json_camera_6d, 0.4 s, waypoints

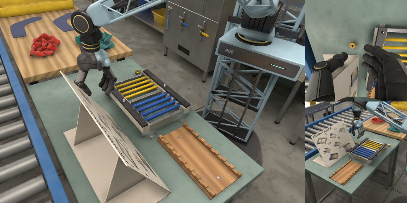R -224 -51 897, -6 77 64, 83 -32 46, 44, tips 0 -37 176, 30 30 178, 0 30 178, -30 30 178. Base. Camera 1415, 5 -77 -63
{"arm": {"position": [-0.224, -0.051, 0.897], "rotation": [-0.560, -0.553, 0.617, 0.827, -0.321, 0.462], "gripper": 0.044, "thumb": [0.000, -0.037, 0.176], "index": [0.030, 0.030, 0.178], "middle": [0.000, 0.030, 0.178], "ring": [-0.030, 0.030, 0.178]}, "base": [0.000, 0.000, 0.000]}

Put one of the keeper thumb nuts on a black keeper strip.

{"arm": {"position": [-0.238, -0.035, 0.906], "rotation": [-0.560, -0.553, 0.617, 0.826, -0.318, 0.465], "gripper": 0.035, "thumb": [0.000, -0.028, 0.174], "index": [0.030, 0.026, 0.177], "middle": [0.000, 0.026, 0.177], "ring": [-0.030, 0.026, 0.177]}, "base": [0.000, 0.000, 0.000]}
